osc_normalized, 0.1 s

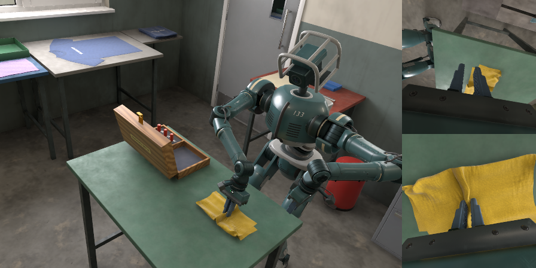R 533 89 16, 27 1 -96, 1 -100 0, 9. L 433 300 152, 0 -21 -98, 100 2 -1, 20. Base. Camera 1329 676 988, -60 -60 -53, -74 66 10

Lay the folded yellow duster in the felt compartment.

[0.000, 0.000, 0.000, 0.003, 0.006, 0.001, 0.92, 0.000, 0.000, 0.000, 0.000, 0.000, 0.000, 0.64, 0.000, 0.000, 0.000]
